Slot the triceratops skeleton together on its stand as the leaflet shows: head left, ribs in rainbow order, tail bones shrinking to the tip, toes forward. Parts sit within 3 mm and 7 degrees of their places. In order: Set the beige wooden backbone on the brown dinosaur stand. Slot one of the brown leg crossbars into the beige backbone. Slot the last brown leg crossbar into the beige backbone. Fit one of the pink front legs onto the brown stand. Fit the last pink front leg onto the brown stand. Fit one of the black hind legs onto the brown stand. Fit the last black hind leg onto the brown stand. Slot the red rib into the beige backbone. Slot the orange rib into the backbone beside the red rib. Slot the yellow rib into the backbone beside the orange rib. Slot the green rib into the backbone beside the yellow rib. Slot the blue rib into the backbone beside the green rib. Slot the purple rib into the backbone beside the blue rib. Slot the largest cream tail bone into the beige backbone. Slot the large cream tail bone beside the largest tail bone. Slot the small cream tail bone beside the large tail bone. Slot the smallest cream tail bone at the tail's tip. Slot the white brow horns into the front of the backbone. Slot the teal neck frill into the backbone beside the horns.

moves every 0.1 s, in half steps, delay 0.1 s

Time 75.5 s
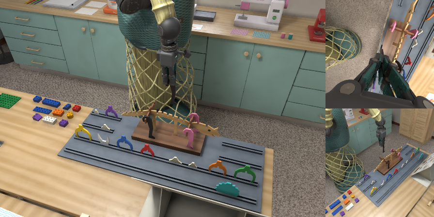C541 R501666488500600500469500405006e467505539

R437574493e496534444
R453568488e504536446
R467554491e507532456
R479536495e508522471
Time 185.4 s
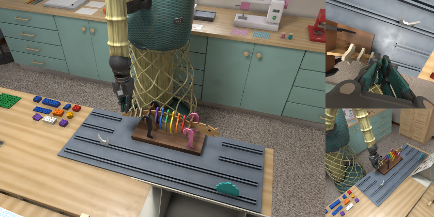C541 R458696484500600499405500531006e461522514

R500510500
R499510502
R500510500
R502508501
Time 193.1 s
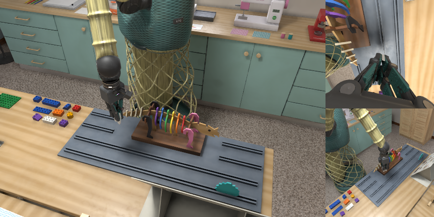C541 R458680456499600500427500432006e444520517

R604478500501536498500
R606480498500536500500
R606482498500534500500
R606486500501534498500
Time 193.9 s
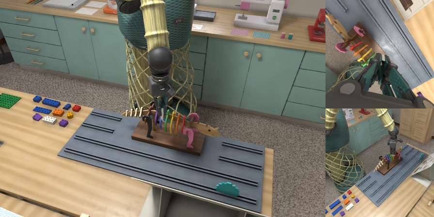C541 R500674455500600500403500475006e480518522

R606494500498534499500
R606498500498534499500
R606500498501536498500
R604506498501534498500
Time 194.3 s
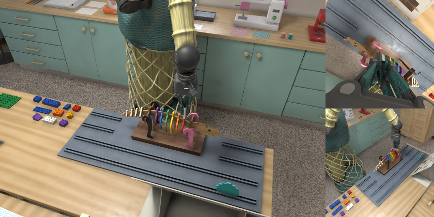C541 R526673454499600500400499505006e505523528

R596514499501532498500
R583522499500530500500
R557534500500524500500
R532542500498516499500
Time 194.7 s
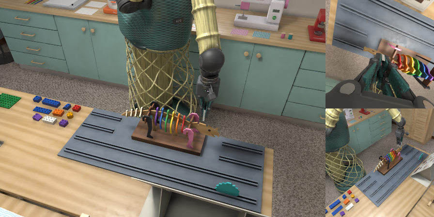C541 R543677454499600500403499525006e518529531

R511536499499510497500
R501520498
R497508501
R499504502
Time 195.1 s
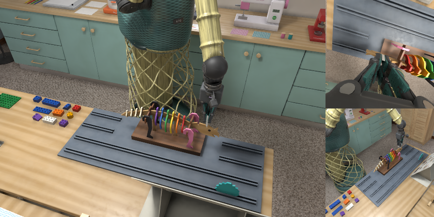C541 R545684454500600500405500531006e523534528

hold
hold
hold
hold
hold
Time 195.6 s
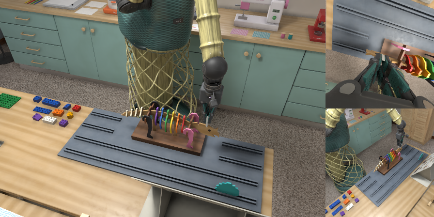C541 R545684454500600500405500531006e523534528

R500502500
R500506500499500502500
R500508500
R502508501
R500508500
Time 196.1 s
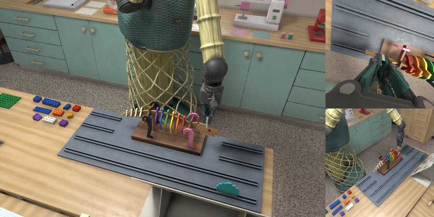C541 R545686454499600500405499531006e524535528

R500510500
R500510500
R500510500
R499508502
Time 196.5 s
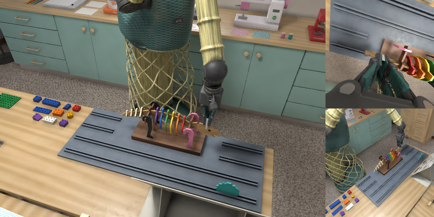C541 R545687454499600500405499531006e524536527

R499508502
R500510500
R500510500
R500510500
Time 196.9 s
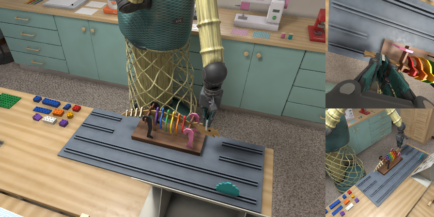C541 R545690454499600500405499531006e524537526

R500508500
R502506501
hold
hold
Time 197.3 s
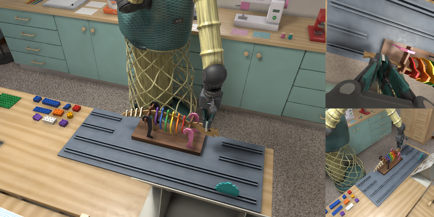C541 R545691454499600500405499531006e525539525

hold
R499500502500500500510
R499500502500500500506
R500500500
hold
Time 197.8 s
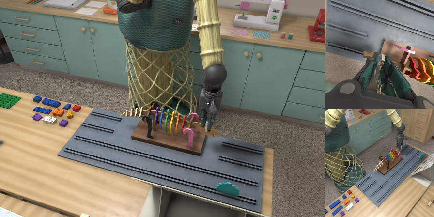C541 R545691454499600500405499531014e525539525

R500492500
R500482500
R501462503
R501438503
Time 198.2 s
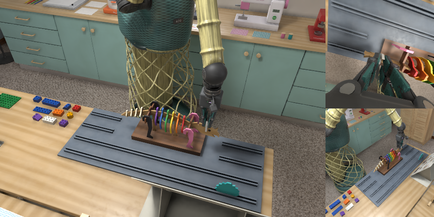C541 R545687454499600500405499531012e524536527

R503430499500496500500
R502436494500492500500
R505458480500484500500
R509482461500474500500
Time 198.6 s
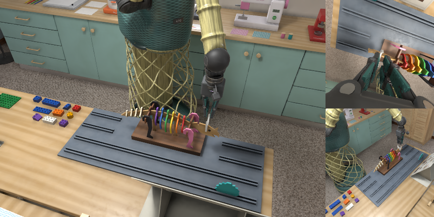C541 R546675453499600499404500527012e522530532

R511502449502468501500
R512512445500464500500
R514516446498462499500
R514518448498462499500
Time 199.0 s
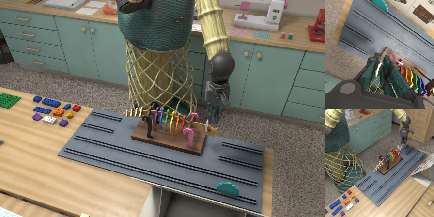C541 R548676442499600500400499502012e518533525

R512520447500464500500
R512520447500462500500
R512520447498462499510
R512520447498464499500
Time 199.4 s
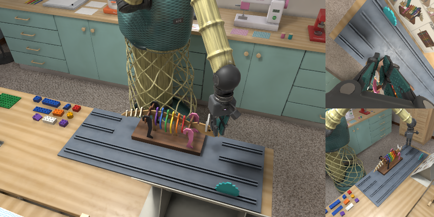C541 R552681429499600500404499470012e513544512

R511520449498464499500
R513522449498462499500
R511524449498462499500
R512522447499464497500
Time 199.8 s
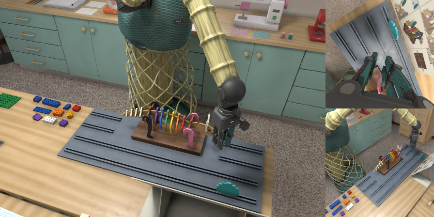C541 R554685419499600499415499448022e511551505

R511522449501464498500
R511524449498462499500
R513526449498462499500
R512526451498464499500
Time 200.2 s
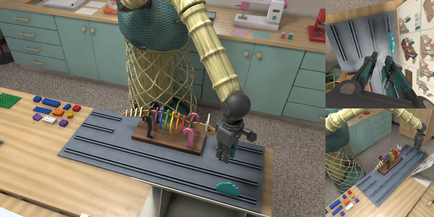C541 R557691407500600500435500424022e507567494

R510528451498464499500
R509530450498462499500
R509534456498464499500
R510540465498468499500
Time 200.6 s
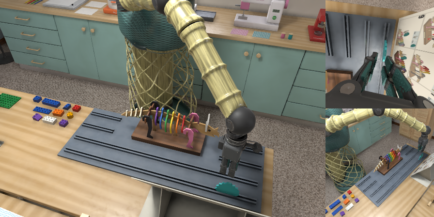C541 R559697396500600500459500409022e506582488

R507536479500476500500
R503526491500488500500
R501514498
R500506500498500499500
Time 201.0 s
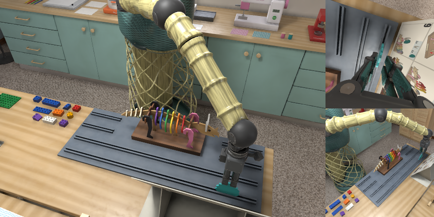C541 R560703393500600500469500405022e506591486

R502502501
hold
R499500502
hold
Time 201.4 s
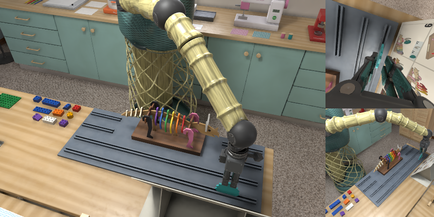C541 R560704393500600500469500405022e506591486

hold
R502512501
R502528501500498500500
R502538501
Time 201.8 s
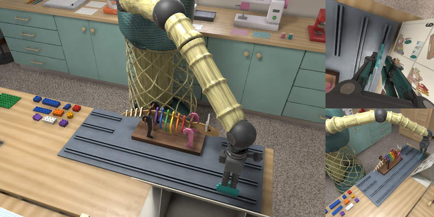C541 R560707393500600500470500405022e507593486

R502536501
R502524501
R500512500
R499506502
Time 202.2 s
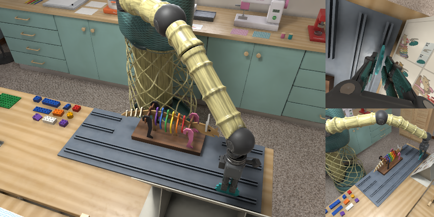C541 R560712393500600500470500405022e507597485

hold
hold
R500498500500500500478
hold
hold
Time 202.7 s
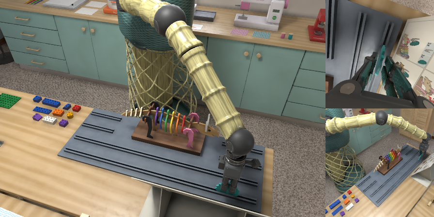C541 R560713393500600500470500405019e507598485

hold
hold
hold
R499488502
R499474504500502500500
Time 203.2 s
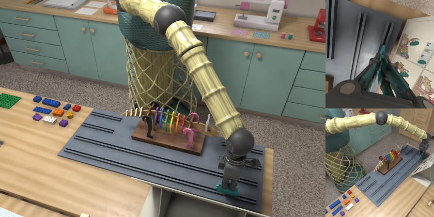C541 R560713393500600500470500405006e507597485

R497452509500510500500
R493436521502520501500
R488432536502530501500
R486438548502534501500
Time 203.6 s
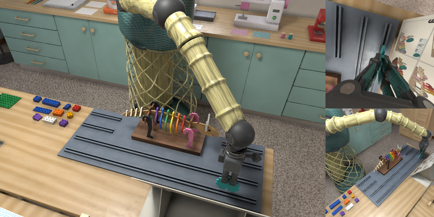C541 R559702396500600500460500408006e506582488

R484444554502536501500
R481446557501538503500
R480448559501538503500
R480448559502536501500
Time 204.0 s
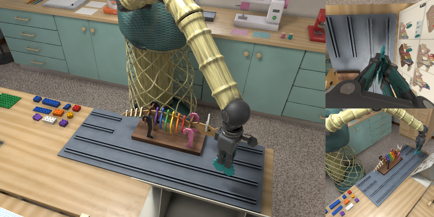C541 R555690408500600499436499423006e505562496

R482450559502536501500
R479452561502538501500
R481452561502538501500
R479452561502536501500
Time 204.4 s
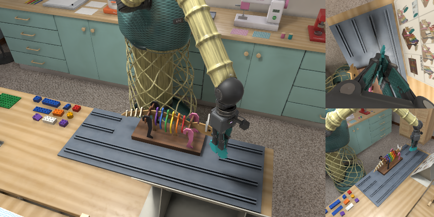C541 R551681419500600499419500441006e506550504

R479454562502536501500
R479454562502538501500
R479456562502538501500
R480458565502538501500
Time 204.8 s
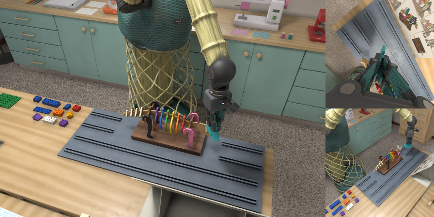C541 R545670434500600499405500469006e507532519

R479462567502536501500e517450567
R477466568501536503500e519454568
R477480566501536503500e516462558
R479498562502534501500e516474546
